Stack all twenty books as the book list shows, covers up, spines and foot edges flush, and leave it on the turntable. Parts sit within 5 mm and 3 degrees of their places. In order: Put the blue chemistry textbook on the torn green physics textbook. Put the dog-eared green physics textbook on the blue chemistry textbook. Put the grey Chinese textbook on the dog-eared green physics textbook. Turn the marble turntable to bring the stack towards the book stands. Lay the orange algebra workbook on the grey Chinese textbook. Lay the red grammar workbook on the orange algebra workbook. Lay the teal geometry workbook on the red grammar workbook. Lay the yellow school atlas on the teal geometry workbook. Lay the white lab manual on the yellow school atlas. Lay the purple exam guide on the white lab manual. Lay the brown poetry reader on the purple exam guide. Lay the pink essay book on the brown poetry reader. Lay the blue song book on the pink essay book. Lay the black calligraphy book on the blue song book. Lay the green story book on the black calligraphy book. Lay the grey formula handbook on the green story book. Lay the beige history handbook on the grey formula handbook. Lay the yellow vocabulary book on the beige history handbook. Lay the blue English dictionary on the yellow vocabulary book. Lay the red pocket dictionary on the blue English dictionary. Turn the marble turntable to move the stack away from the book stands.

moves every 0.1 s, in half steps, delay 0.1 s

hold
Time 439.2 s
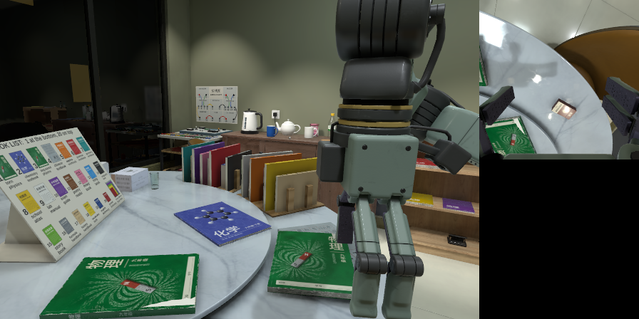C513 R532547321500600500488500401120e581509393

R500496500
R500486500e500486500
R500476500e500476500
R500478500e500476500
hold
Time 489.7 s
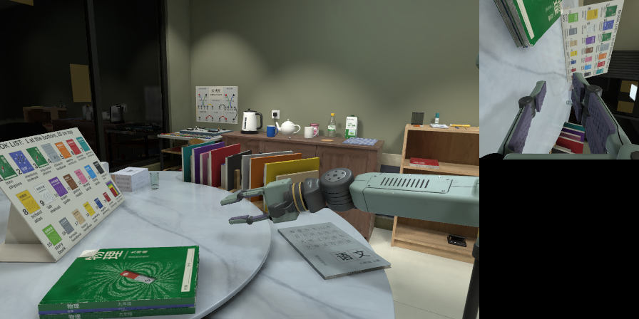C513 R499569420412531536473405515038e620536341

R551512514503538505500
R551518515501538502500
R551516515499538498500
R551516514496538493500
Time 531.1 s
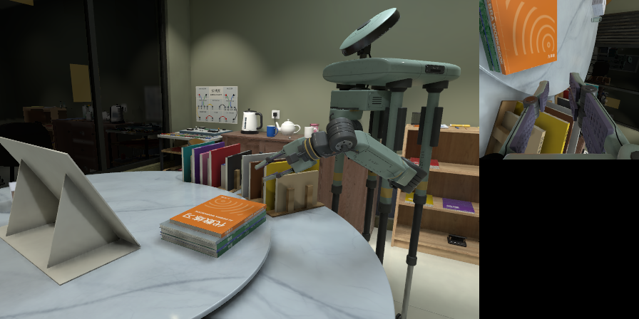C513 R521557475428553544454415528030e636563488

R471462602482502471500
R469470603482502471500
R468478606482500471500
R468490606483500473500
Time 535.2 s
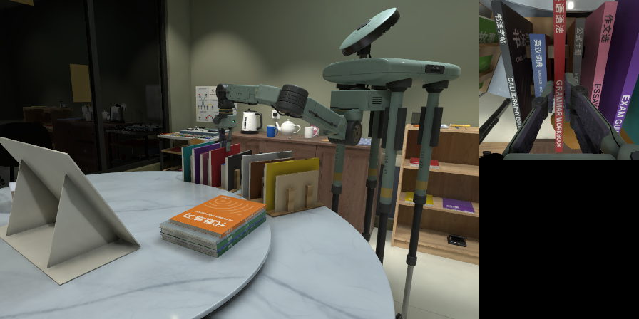C513 R486560588500600500414500551012e547507521

R499494498
R499462498
R500422500
R501388502
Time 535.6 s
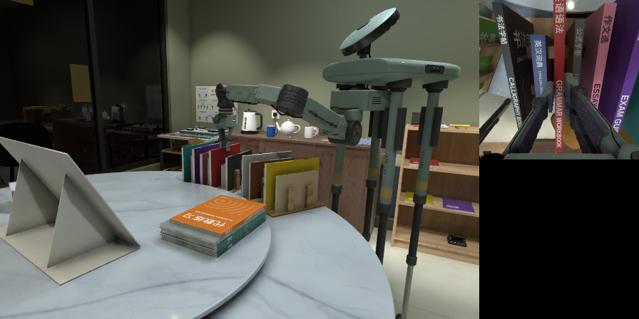C513 R486558587500600500414500551012e547506521

R502384495501500502500
R501410459506500511500
R499446419511500521500e553514426
R498474387517500527500e564552395
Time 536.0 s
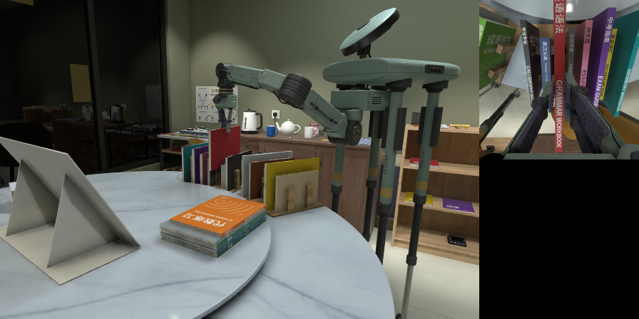C513 R486536583495600503414494551012e555498518

R499482380520500528500e575562394
R502486381518500529500e586556406
R504488382518500529500
R507492383518500529500e601554425
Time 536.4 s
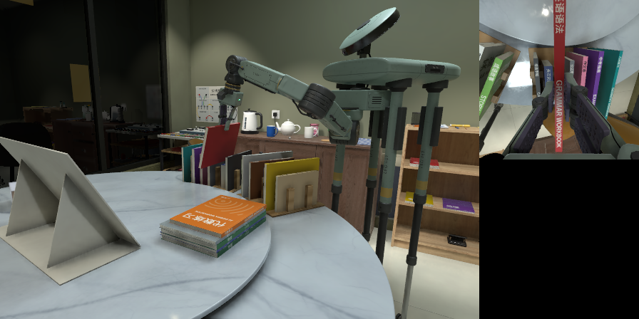C513 R486533561476596514418472550012e567508501

R509496382518500529500e604558435
R513496381518498529500
R518496381518498529500
R522496381519500531500
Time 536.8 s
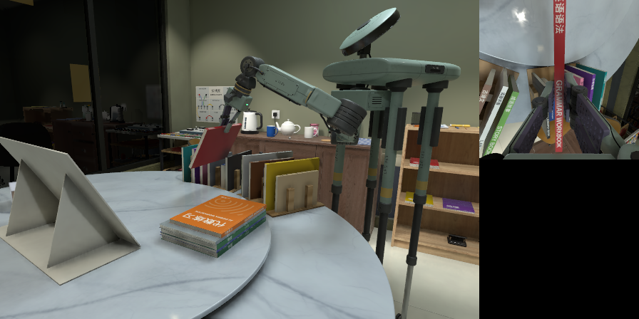C513 R488532537457587526426450545012e587521488

R526498388519500531500
R530512391518500529500
R531528393518500529500
R534542398517500527500
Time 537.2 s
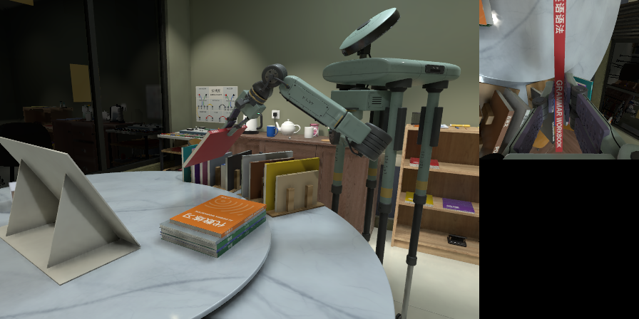C513 R493532513440571536439430536012e605539482

R536546399518500529500
R540546401518500529500e546612523
R542546400517500527500
R544548404517500527500
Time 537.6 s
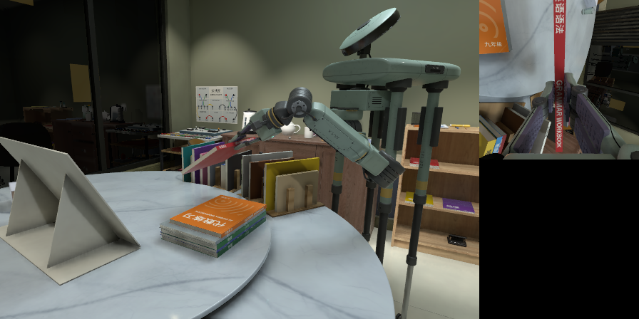C513 R501542492427552545455415527012e617562484

R545548406517498527500
R546552405518498529500
R545554407515500528500
R543562415514500526500
